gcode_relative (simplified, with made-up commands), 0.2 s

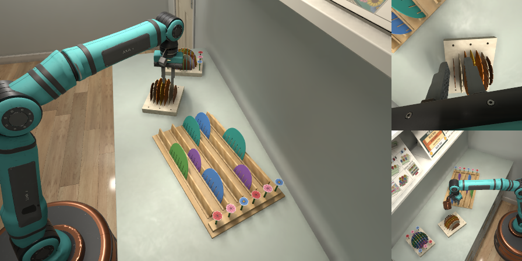R 602 466 207, -8 1 -100, -100 3 8, 24. Base. Camera 636 -415 792, 7 70 -71, 100 -8 2

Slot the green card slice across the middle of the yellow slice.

G91 G1 X11.0 Y-44.6 Z-0.8 A0.2 B1.3 C4.3 S24.3
